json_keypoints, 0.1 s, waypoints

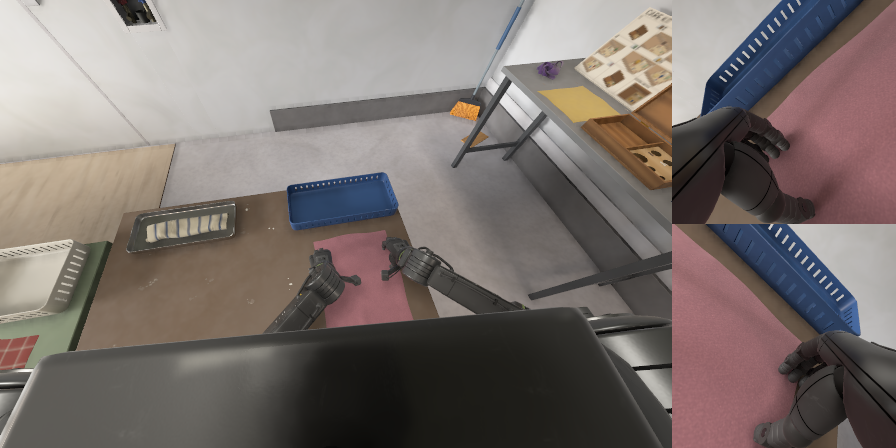R 369 -197 13, 1 0 -100, 100 10 1, 52, tips 12 7 104, 17 72 106, 3 72 105, -11 72 102, -23 74 91. L 351 3 13, 1 -1 -100, -100 -9 -1, 52, tips 12 -7 105, 18 -72 106, 3 -72 105, -11 -72 102, -23 -73 92. Base. Head -5 60. Camera 116 -6 692, 50 -4 -87, -8 -100 0
{"right": {"points": [367.8, -197.0, 132.5, 333.1, -200.1, 12.2, 404.9, -193.2, 12.9], "thumb": [12.0, 7.2, 104.5], "index": [17.5, 72.1, 105.7], "middle": [3.1, 71.6, 105.0], "ring": [-10.6, 72.1, 102.1], "little": [-23.5, 73.9, 91.5]}, "left": {"points": [349.3, 3.5, 132.8, 314.9, -0.6, 12.5, 386.4, 6.2, 13.2], "thumb": [12.5, -7.3, 104.8], "index": [17.5, -71.6, 105.7], "middle": [2.9, -72.0, 105.3], "ring": [-10.6, -72.0, 102.1], "little": [-22.7, -73.4, 92.1]}, "base": [0.0, 0.0, 0.000], "head": [-0.083, 1.050]}

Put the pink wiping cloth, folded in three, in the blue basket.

{"right": {"points": [367.4, -197.6, 130.3, 344.0, -199.7, 9.8, 395.0, -194.4, 10.7], "thumb": [13.0, 12.2, 104.5], "index": [17.4, 64.9, 105.2], "middle": [3.2, 63.8, 104.9], "ring": [-10.6, 63.5, 102.1], "little": [-23.4, 62.8, 91.6]}, "left": {"points": [349.1, 2.6, 130.4, 325.2, 0.6, 10.0, 376.3, 5.4, 10.7], "thumb": [12.6, -11.4, 104.8], "index": [17.5, -63.7, 105.7], "middle": [3.0, -64.3, 105.2], "ring": [-10.6, -63.4, 102.2], "little": [-23.6, -67.6, 91.2]}, "base": [0.1, -0.7, -0.001], "head": [-0.068, 1.045]}
